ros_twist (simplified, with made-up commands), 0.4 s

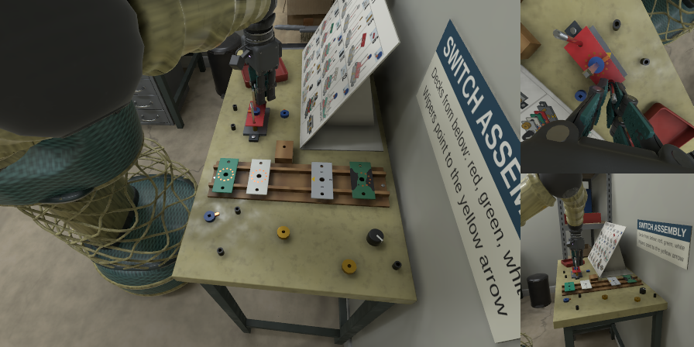R 569 51 55, -1 0 -100, -55 84 0, 10. Camera 643 -550 521, -11 59 -80, 99 7 -8

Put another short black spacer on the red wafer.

twist: {linear: {x: 0.000, y: 0.000, z: -0.004}, angular: {x: 0.00, y: 0.00, z: 0.00}}
gripper: {position: 0.025}
